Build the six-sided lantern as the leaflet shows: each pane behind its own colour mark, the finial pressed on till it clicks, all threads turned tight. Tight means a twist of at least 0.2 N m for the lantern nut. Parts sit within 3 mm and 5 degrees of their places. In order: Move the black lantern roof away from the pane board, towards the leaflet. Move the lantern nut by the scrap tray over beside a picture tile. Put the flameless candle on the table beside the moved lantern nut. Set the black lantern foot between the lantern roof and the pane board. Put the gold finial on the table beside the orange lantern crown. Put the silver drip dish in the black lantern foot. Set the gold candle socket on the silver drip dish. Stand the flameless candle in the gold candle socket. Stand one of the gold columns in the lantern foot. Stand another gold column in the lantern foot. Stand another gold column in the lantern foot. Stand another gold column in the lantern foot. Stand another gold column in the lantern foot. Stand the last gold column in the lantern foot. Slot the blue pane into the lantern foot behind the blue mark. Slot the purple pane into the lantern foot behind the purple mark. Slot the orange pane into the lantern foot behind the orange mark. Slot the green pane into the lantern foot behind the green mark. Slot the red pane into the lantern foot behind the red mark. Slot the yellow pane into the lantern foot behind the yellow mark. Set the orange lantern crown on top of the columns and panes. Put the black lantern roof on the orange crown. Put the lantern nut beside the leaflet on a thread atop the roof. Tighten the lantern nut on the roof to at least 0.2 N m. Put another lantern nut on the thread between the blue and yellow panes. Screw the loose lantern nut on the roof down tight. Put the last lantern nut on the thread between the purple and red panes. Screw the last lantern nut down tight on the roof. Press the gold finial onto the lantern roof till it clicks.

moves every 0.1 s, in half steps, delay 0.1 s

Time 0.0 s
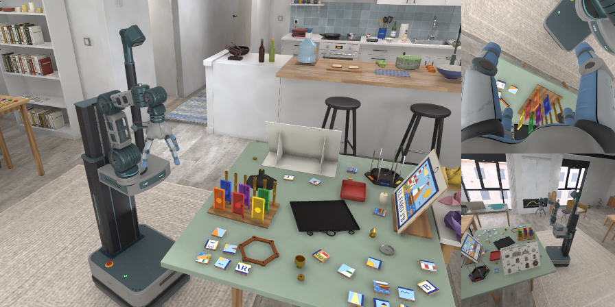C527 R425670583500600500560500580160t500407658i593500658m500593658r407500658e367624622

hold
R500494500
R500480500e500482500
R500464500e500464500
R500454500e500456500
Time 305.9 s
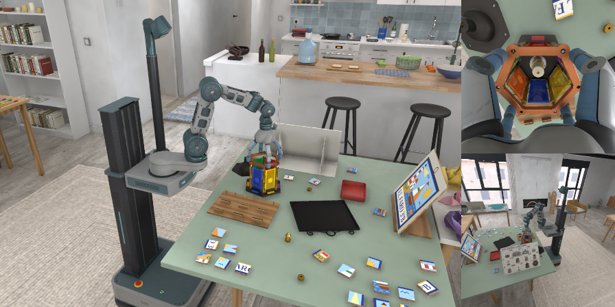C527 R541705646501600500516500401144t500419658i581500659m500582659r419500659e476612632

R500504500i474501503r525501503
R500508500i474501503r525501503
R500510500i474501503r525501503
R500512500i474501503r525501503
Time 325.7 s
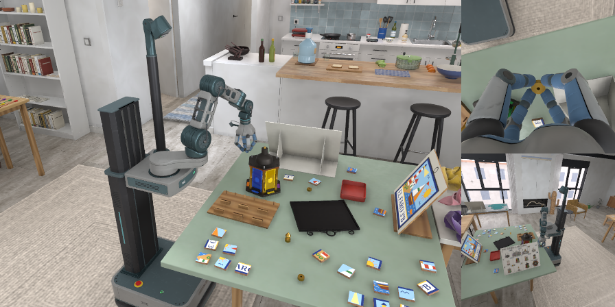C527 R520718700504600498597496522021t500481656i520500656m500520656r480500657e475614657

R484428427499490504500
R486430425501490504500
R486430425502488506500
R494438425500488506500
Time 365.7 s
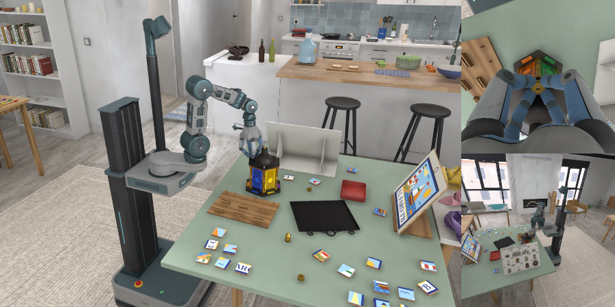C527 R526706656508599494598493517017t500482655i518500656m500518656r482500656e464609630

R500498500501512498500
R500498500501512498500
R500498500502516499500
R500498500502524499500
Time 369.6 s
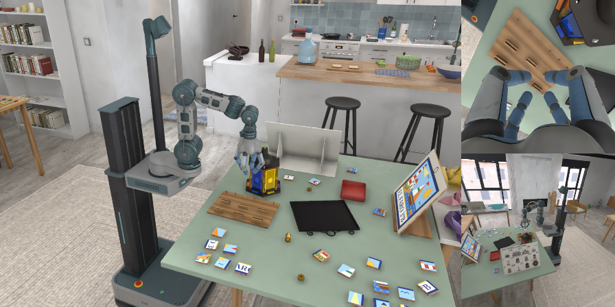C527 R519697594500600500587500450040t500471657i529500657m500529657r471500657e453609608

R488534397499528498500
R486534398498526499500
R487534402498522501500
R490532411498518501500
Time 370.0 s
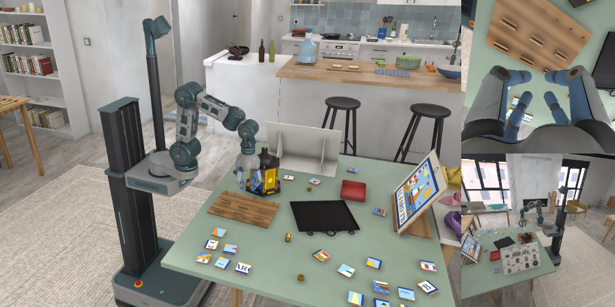C527 R516705572500600500575500434040t500471657i529500657m500529657r471500657e458610599

R491524430
R494516454
R498506478499500498500
hold
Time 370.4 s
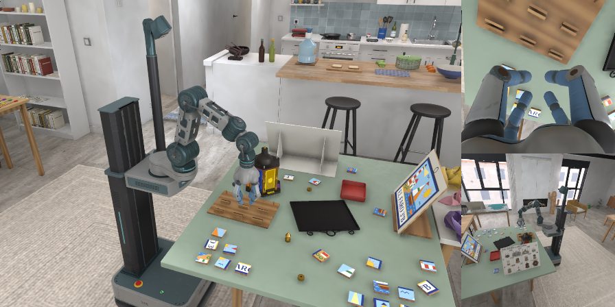C527 R515710559500600500571500430040t500471657i529500657m500529657r471500657e461612593

R500500500
hold
B502500499
B511500492
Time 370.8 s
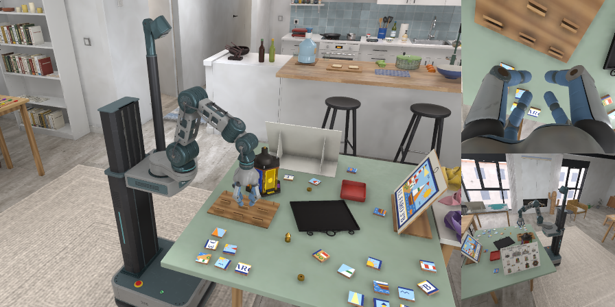C527 R515710558500600500571500430040t500471657i529500657m500529657r471500657e461612593

B525500481
R503502497 B539499469
B549498461
R499500498500502500500 B554498458
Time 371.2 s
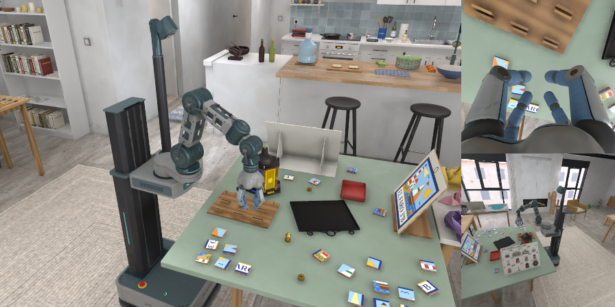C527 R521710546500600500566500425040t500471657i530500657m500529657r471500657e471611582

B554498459
R500500500 B550498462
B541499469
B528499481
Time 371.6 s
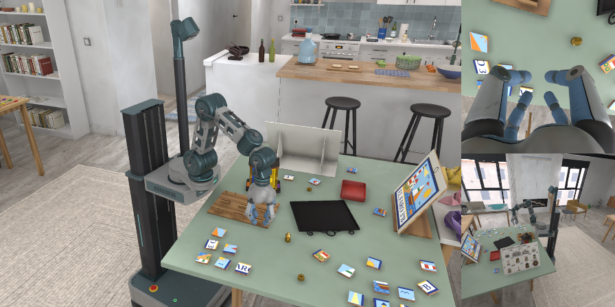C527 R529710522500600500556500417040t500471657i529500657m500529657r471500657e483611565

B512500492
R498498505
hold
hold
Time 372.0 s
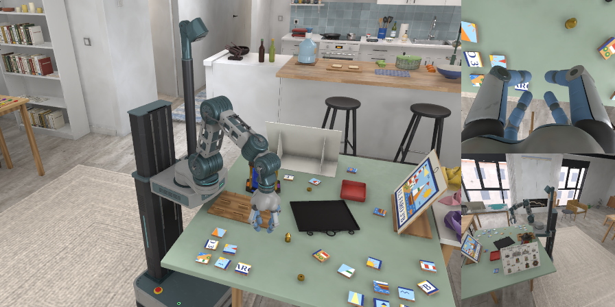C527 R530710517500600500554500416040t500471657i529500657m500529657r471500657e485611563

hold
hold
R515506485
R533516468500498500500
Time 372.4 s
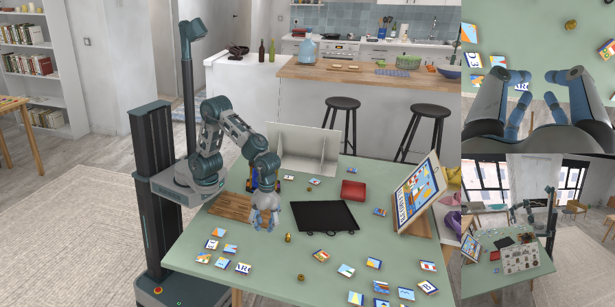C527 R531710517500600500554499416040t500471657i529500657m500529657r471500657e486612562

R550534454501496502500
R560546447500492500500
R564552442499490498500
R565554439499492498500
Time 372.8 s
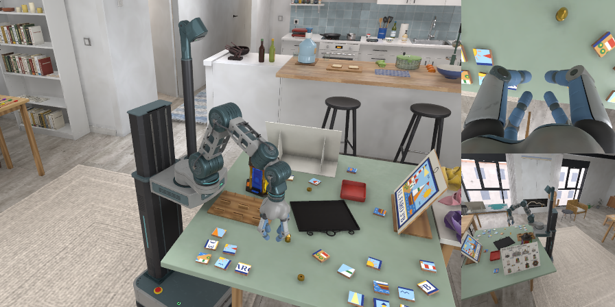C527 R542717507500600500557501418040t500471657i529500657m500529657r471500657e499620550

R565554439499492498500
R565556439499490498500
R563554440497492499500
R559550445497494499500
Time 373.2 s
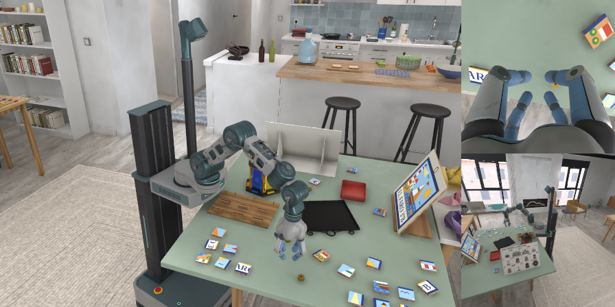C527 R555729494499600501562501422040t500471657i529500657m500529657r471500657e511636539

R542544461
R524536478
R510520490
R505506497499498498500
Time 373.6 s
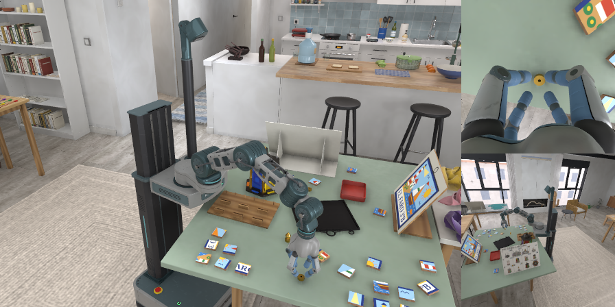C527 R563738487499600501564501423040t500471657i529500657m500529657r471500657e517647535

R502498499
hold
hold
hold
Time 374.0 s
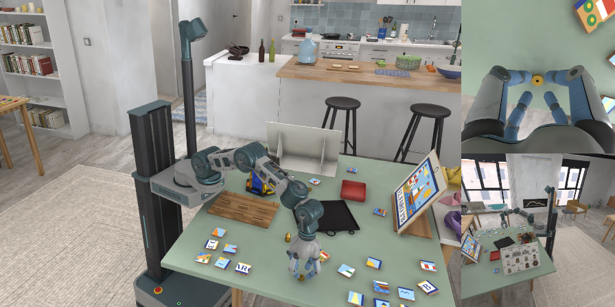C527 R563738487500600500565500424040t500471657i529500657m500529657r471500657e516647535

R497516499
R497530499497500499500
R497536499
R498530501500500500500
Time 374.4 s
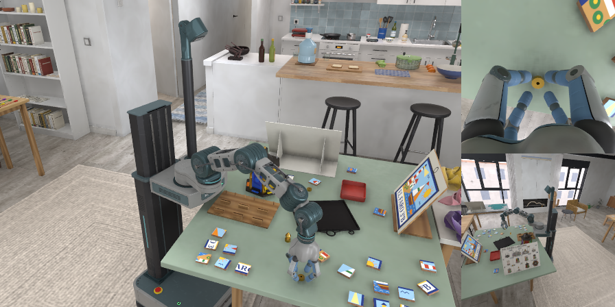C527 R563743487500600499565499424040t500471657i529500657m500529657r471500657e517649534

R500518500
hold
hold
Rt500506500i495500500m500494500r506500500
Rt500512500i489500500m500488500r512500500
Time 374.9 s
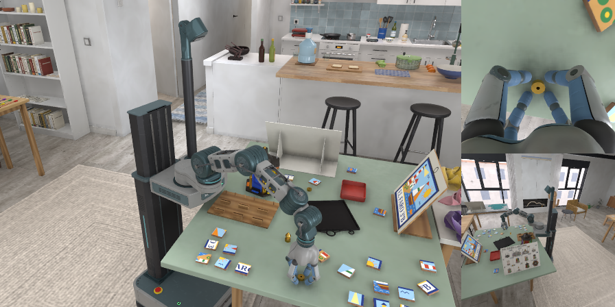C527 R563745487500600500564500424039t500471657i529500657m500529657r471500657e517650534

Rt500512500m500488500r512500500
Rt500505500i490500500m500495500r505500500
Ri499500500m500498499
Rt500505497i495500497m500492496r507500496
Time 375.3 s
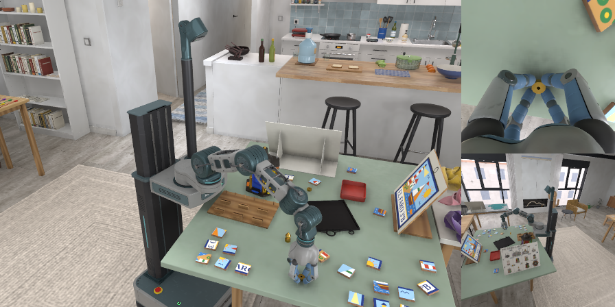C527 R563745487500600500564500424022t500480658i521500658m500521658r480500658e517650534

Rt500509495i490500494m500486493r513500493
Rt500511495i486500493m500483492r516500492
Ri486500493m500484492
R500498500
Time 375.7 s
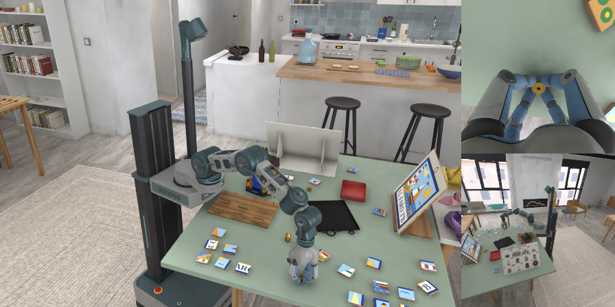C527 R563745487500600500564500424019t500482657i520500657m500520657r481500657e517650534

R499494503r514500493
R497478511
R495460523
R491450550
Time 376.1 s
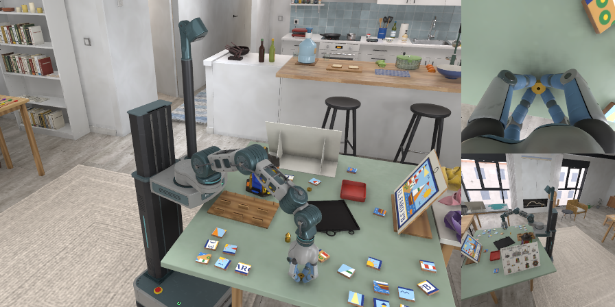C527 R562742488500600500564500424019t500482657i520500657m500520657r481500657e516645536

R489452579
R486452595500498500500
R483450597501496502500
R482448597501496502500
